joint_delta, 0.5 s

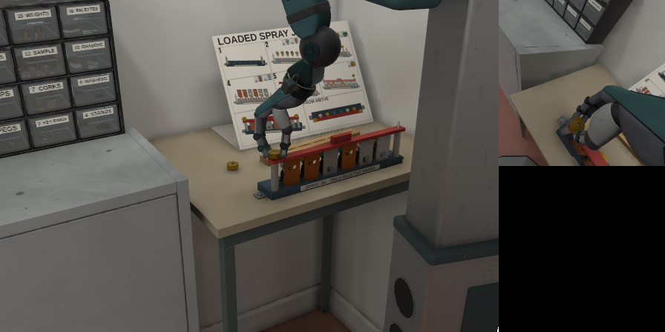R joints -44 77 126 -51 13, 276 240 105, -19 1 -98, 82 54 -16, 16, tips 7 30 123, 25 60 125, 7 62 125. Torso joints 942. Base. Camera -722 516 551, 89 -20 -42, -23 -97 -2

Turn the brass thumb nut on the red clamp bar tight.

R512512508473611485t518524493i496485494m498486494
